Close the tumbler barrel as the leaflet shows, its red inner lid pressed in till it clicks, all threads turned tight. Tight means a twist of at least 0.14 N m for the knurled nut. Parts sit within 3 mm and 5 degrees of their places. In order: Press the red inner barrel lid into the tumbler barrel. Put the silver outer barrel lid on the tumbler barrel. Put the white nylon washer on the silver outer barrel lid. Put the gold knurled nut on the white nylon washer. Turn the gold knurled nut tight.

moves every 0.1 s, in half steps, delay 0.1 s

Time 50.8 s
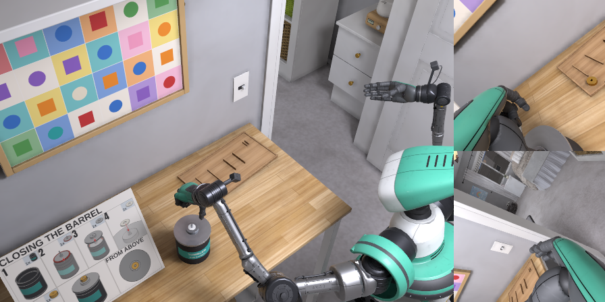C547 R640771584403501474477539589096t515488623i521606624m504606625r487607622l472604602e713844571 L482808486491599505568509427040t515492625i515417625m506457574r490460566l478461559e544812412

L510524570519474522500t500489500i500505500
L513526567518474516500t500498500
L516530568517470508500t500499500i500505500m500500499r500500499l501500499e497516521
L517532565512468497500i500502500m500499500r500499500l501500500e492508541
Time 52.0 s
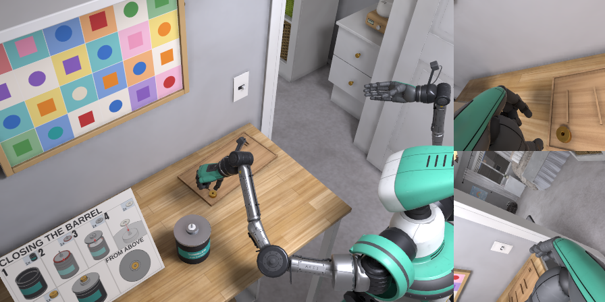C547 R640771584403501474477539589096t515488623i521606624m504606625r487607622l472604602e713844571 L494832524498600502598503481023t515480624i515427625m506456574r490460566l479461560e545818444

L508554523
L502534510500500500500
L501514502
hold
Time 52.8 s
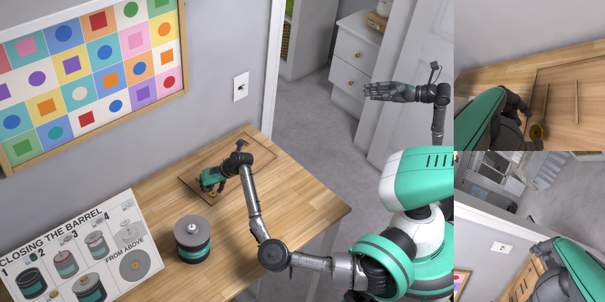C547 R640771584403501474477539589096t515488623i521606624m504606625r487607622l472604602e713844571 L495842528500600500599500484023t515480624i515427625m506456574r490460566l479461560e545821447

L502498499500480500500
L502498499500476500500
L501498497500472500500
L503500497500472500500e504488518
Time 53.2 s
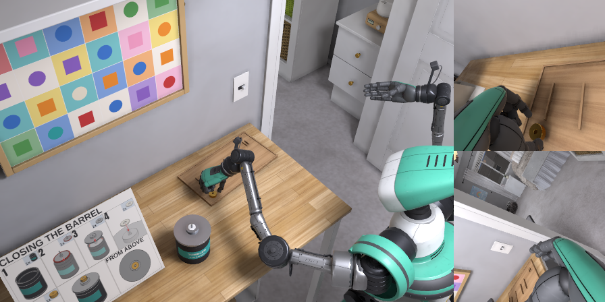C547 R640771584403501474477539589096t515488623i521606624m504606625r487607622l472604602e713844571 L496842528500600500600500504023t515480624i515427625m506456574r490460566l479461560e546820451

L501498497500478500500
L501498497500486500500
L502498499500492500500
hold
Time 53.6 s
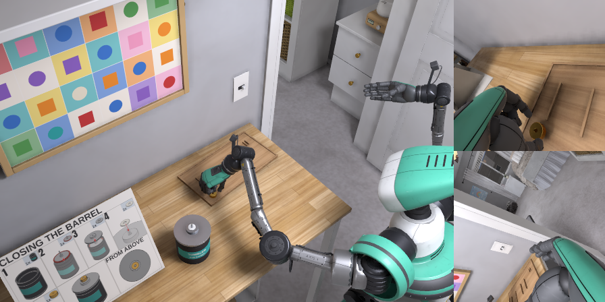C547 R640771584403501474477539589096t515488623i521606624m504606625r487607622l472604602e713844571 L496842527500600500599500513023t515480624i515427625m506456574r490460566l479461560e547819453

hold
L499500498
L499504498
L499508498500498500500
L499508498500494500500
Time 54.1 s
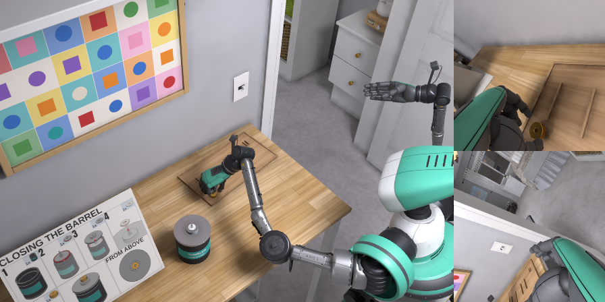C547 R640771584403501474477539589096t515488623i521606624m504606625r487607622l472604602e713844571 L496842527500600500599500514023t515480624i515427625m506456574r490460566l479461560e547819453

L499508498
L499510498500496500500
L499510498
L500510500
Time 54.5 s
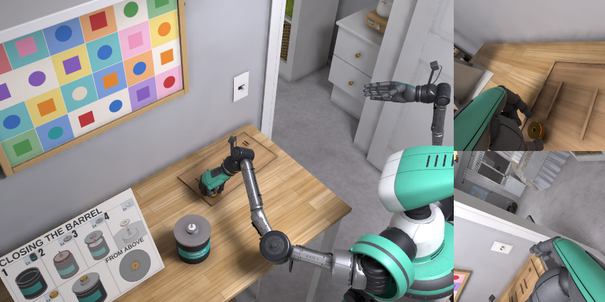C547 R640771584403501474477539589096t515488623i521606624m504606625r487607622l472604602e713844571 L495844527500600500599500517023t515480624i515427625m506456574r490460566l479461560e547820453

L500508500
L500508500
L500508500
L500500500
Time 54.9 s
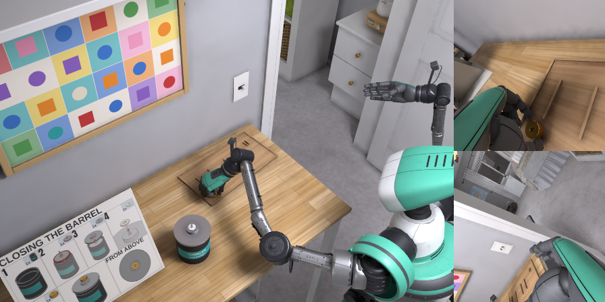C547 R640771584403501474476539589096t515488623i521606624m504606625r487607622l472604602e713844571 L495846527499600500599501517023t515480624i515427625m506456574r490460566l479461560e547821453

hold
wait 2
Li500499501
hold
Lt500498500i500500501
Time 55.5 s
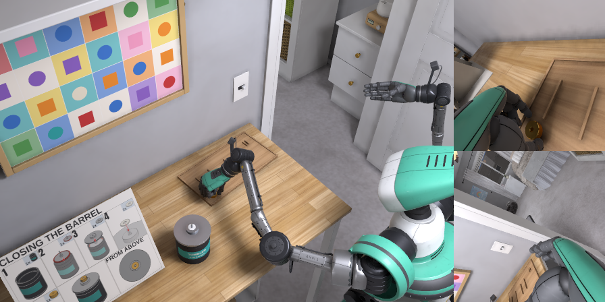C547 R640771584403501474477539589096t515488623i521606624m504606625r487607622l472604602e713844571 L495845527500600500599500517023t515480624i515427626m506456574r490460566l479461560e547820453

Lt500495500i500506500
Li500507499
Lt500496500i500508499
Lt500496500i500507499
Lt500496500
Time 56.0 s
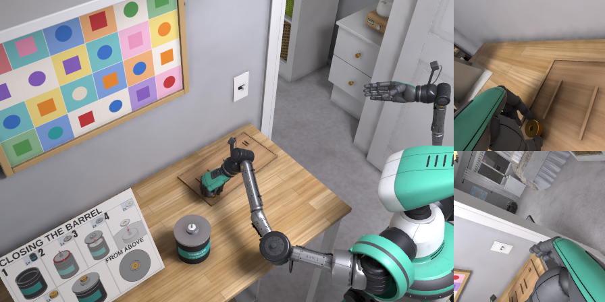C547 R640771584403501474477539589096t515488623i521606624m504606625r487607622l472604602e713844571 L495846527500600500599500517015t515475624i515434625m506456574r490460566l479461560e547820453

Lt500501500i500499500
Lt500497499i501504499m500500499r500500499
Lt500492498i501508498m500500497r500500497l500500497
Lt501489497i502511497l501500497
Li501510497m500500497r500500497
L502502499t501490498i501510497m500500497r500500497l501499498
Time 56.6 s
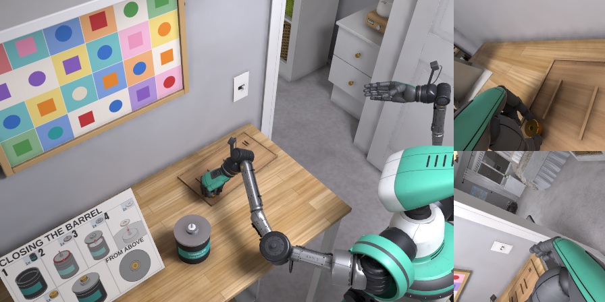C547 R640771584403501474477539589096t515488623i521606624m504606625r487607622l472604602e713844571 L495846527500600500599500517012t515473624i516436625m507456572r490460564l479461557e547821453

Lm500500497l501499498
Lm500500497r500500497l500500498
Lm500500497r500500497l500500498
hold
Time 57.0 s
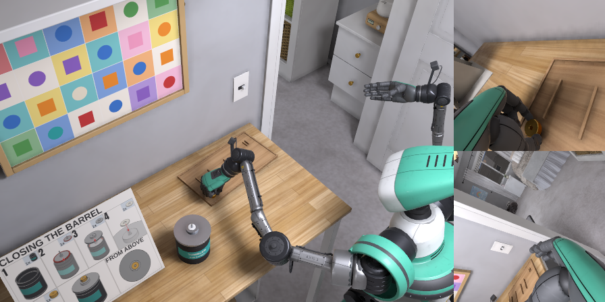C547 R640771584403501474477539589096t515488623i521606624m504606625r487607622l472604602e713844571 L495846527499600500599500517012t515473624i515436625m507456568r490460561l479460555e547821453

Lm500500497r500499497l500499498
hold
Lm500500497l500499498
L499500498
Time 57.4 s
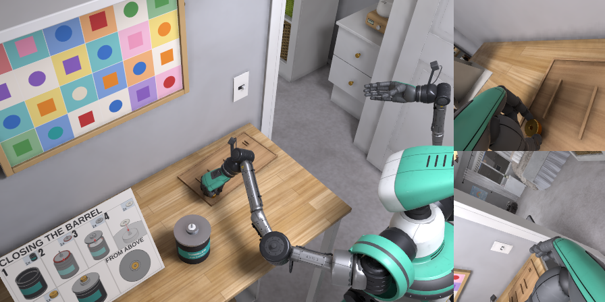C547 R640771584403501474477539589096t515488623i521606624m504606625r487607622l472604602e713844571 L495846527500600500599500517012t515473624i515436625m507456564r490459557l478459552e547821453

L499484498m500499498r500499499l500499499
L498460496
L498436490502510504500
L496424478503524507500r499499499
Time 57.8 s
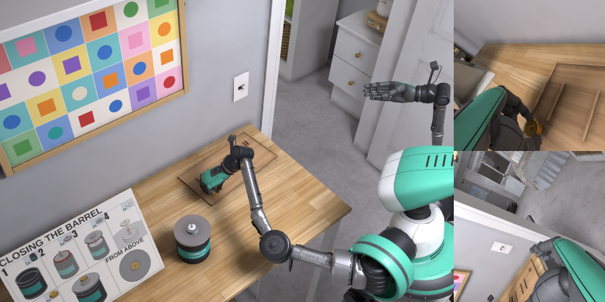C547 R640771584403501474477539589096t515488623i521606624m504606625r487607622l472604602e713844571 L495839526499600500599501515013t515473624i515436625m507455562r490458556l478458551e547818452

L493426470507532510500
L491436467508532512500
L490448469507532515500
L489454472508532516500
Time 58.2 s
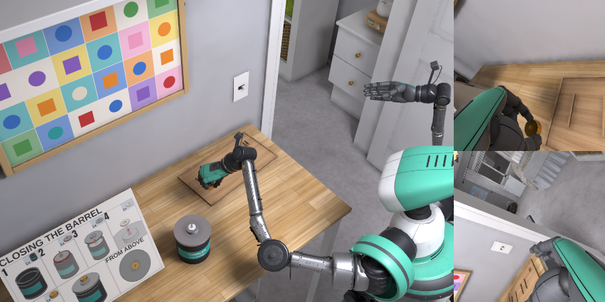C547 R640771584403501474476539589096t515488623i521606624m504606625r487607622l472604602e713844571 L492824520489599507599511489013t515473624i515436625m507455562r490458556l478458551e544816441

L488456470506532517500e493496437
L488458470504534518500e496494438
L485460467503534516500
L482466466500534515500
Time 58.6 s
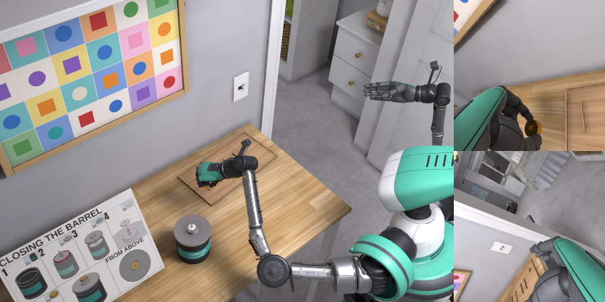C547 R640771584403501474476539589096t515488623i521606624m504606625r487607622l472604602e713844571 L489815513480597513591523466013t515473624i515436625m507455562r490458556l478458551e543816428

L481468463497534512500
L482470460493534508500
L481476454489534501500
L484480450487532495500
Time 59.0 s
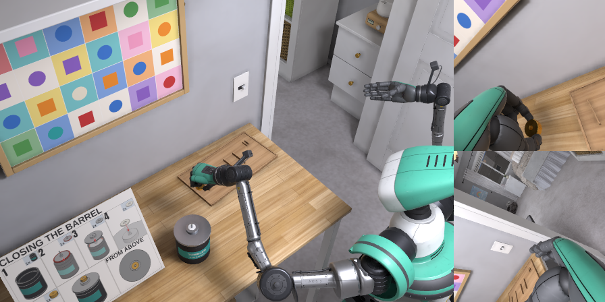C547 R640771584403501474476539589096t515488623i521606624m504606625r487607622l472604602e713844571 L485810506479597513580525446013t515473624i515436625m507455562r490458556l478458551e543815419

L486484445484532490500
L488488440484532485500
L490492430485530483500
L491494423487528482500
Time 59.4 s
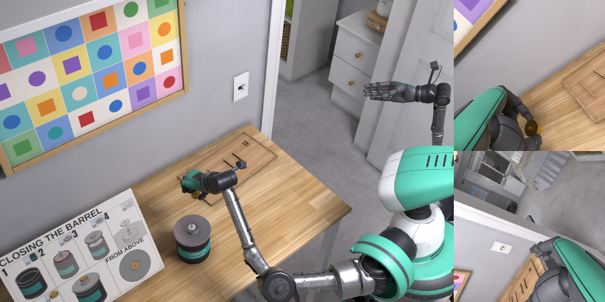C547 R640771584403501474477539589096t515488623i521606624m504606625r487607622l472604602e713844571 L483808493490599506567511427013t515473624i515436625m507455562r490458556l478458551e544812417

L492498416488520484500
L493502409492512488500
L492504420497504493500
L492504440
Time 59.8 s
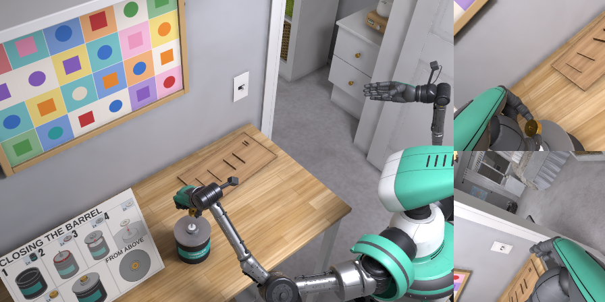C547 R640771584403501474476539589096t515488623i521606624m504606625r487607622l472604602e713844571 L482808475500600501560501420013t515473624i515436625m507455562r490458556l478458551e545811411

L494502468
hold
L500500500
hold
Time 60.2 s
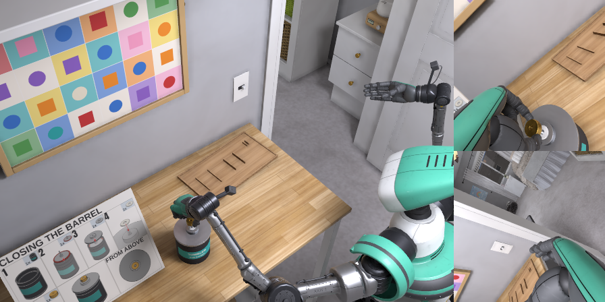C547 R640771584403501474477539589096t515488623i521606624m504606625r487607622l472604602e713844571 L481809471500600501560501420013t515473624i515436625m507455562r490458556l478458551e546811408

hold
L504502498
L506506499e503498488
L506508499
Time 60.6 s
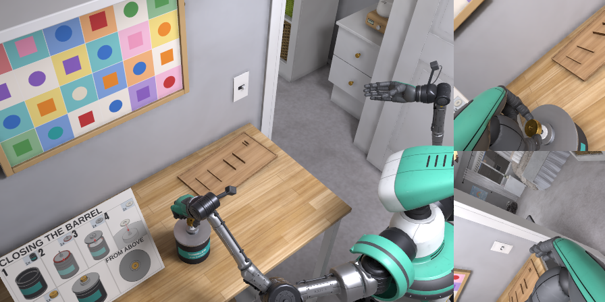C547 R640771584403501474477539589096t515488623i521606624m504606625r487607622l472604602e713844571 L481810471500600501560500420013t515473624i515436625m507455562r490458556l478458551e546811407

L504508498
L502508499
L500510500
L500510500
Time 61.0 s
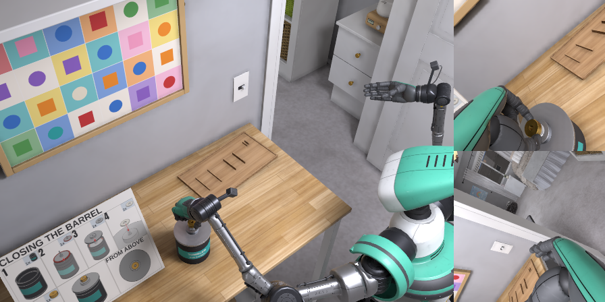C547 R640771584403501474477539589096t515488623i521606624m504606625r487607622l472604602e713844571 L482812471500600501560501420013t515473624i515436625m507455562r490458556l478458551e546811405

L500510500
L502510499
L502510499
hold
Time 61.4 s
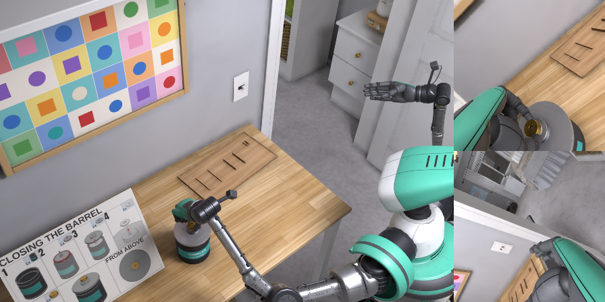C547 R640771584403501474477539589096t515488623i521606624m504606625r487607622l472604602e713844571 L482814470500600501560501420012t515473624i515435625m507455562r490458556l478458551e547812404

L503504501
hold
hold
L500500500
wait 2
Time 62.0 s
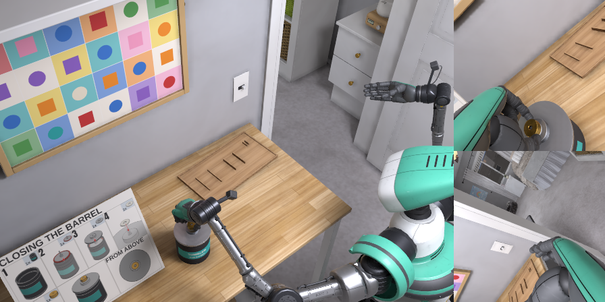C547 R640771584403501474477539589096t515488623i521606624m504606625r487607622l472604602e713844571 L482814470500600501560501420012t515473624i515435625m507455562r490458556l478458551e547812404

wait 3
L503500501t501494498i501505498m500500501r500500501l500500501
Lt500504500i500496500m500500502r500501502
Lt500505500i500495500m500500503l500501502
Lr500501502l501501502
Lm500500502r500500502l501501502
Lm500501502r500500502
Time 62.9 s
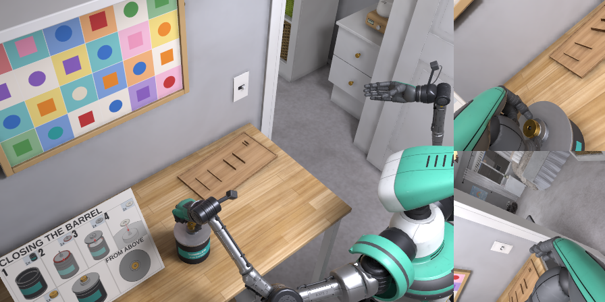C547 R640771584403501474477539589096t515488623i521606624m504606625r487607622l472604602e713844571 L482814471500600501560500420019t514477624i515430625m507455565r490459559l478459554e547812404

Lt500499500i500502500l500500501
Lt501494499i501506499m500500502r500500501l500500501
Lt501487498i501512498r500500501
Lt501484497i502515497
Lt498486497i502514497r500500501l501500501
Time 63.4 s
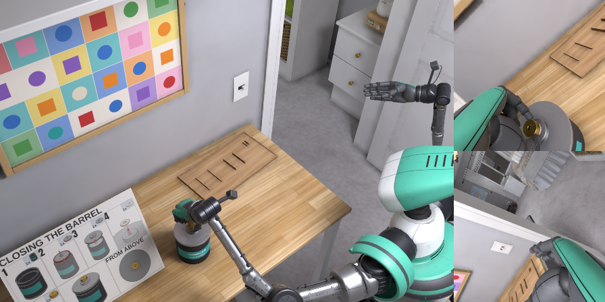C547 R640771584403501474477539589096t515488623i521606624m504606625r487607622l472604602e713844571 L482814471500600501560500420012t515473623i515435624m507455568r490459561l478459555e547812404

Lt497487497
Lt497486497i504514496m500500501
Lt497485497
Lt497484497i504514496
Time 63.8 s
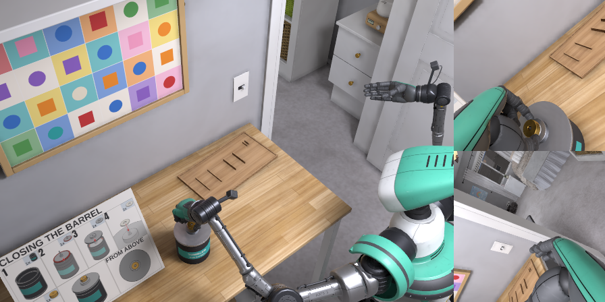C547 R640771584403501474477539589096t515488623i521606624m504606625r487607622l472604602e713844571 L482814471500600501560501420011t511472624i518436625m507455568r490459561l479459556e547812404

Lt498483497i503515496
Lt499483497i503515496
Lt500482497i501514496
Li499513496
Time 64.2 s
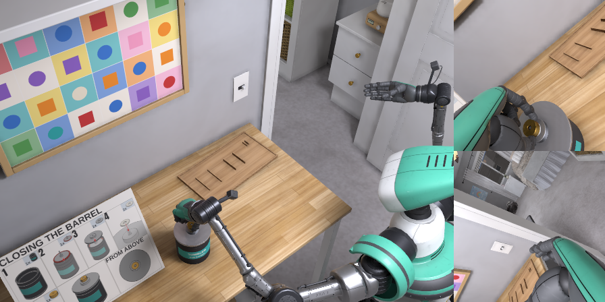C547 R640771584403501474476539589096t515488623i521606624m504606625r487607622l472604602e713844571 L482814470500600501560500420006t504469624i526441625m507455569r490459561l479459556e547812404

Lt496497500i503500500
Lt496501500i505497500r500500501
Li505496500
Lt501504499i500494500
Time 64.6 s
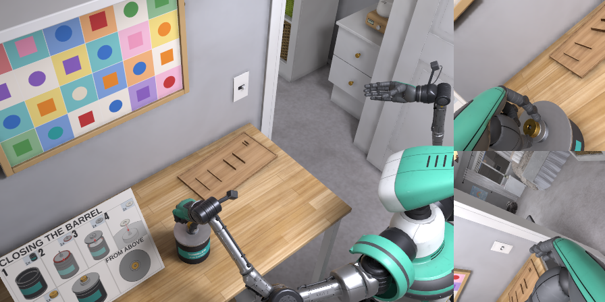C547 R640771584403501474477539589096t515488623i521606624m504606625r487607622l472604602e713844571 L482814470500600501560500420005t498468624i530441625m507455569r490459562l479459556e547812404

Lt508507500i493492500
Lt514508500i487492500
Lt514506500i486494500
Lt509499500i491501500
